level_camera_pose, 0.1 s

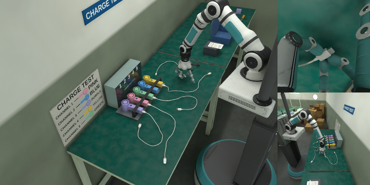R 263 1189 1542, 0 100 0, -94 0 -33, 15, tips 0 -16 132, 98 -32 141, 9 13 132, -9 13 132, -100 -33 140. Base. Camera 1218, -5 65 76, 100 7 0
R566797636500600500406500467015t500500500i500500500m500500500r500500500l500500500 B500500500

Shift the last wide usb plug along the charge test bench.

R566792634500600500403500475000t500506496i503499498m497494496r503494496l499500499
